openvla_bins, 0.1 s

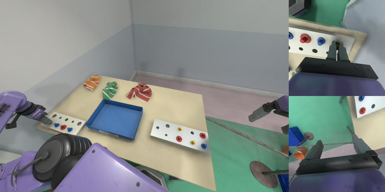R 486 108 375, 0 67 74, -88 -35 31, 94. L -592 157 588, 0 67 75, -96 -20 18, 11. Base. Head 28 48. Camera 1390, 0 -67 -74

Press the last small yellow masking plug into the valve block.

128 128 128 128 128 128 255 131 119 121 128 128 128 1 128 128 128 128 128
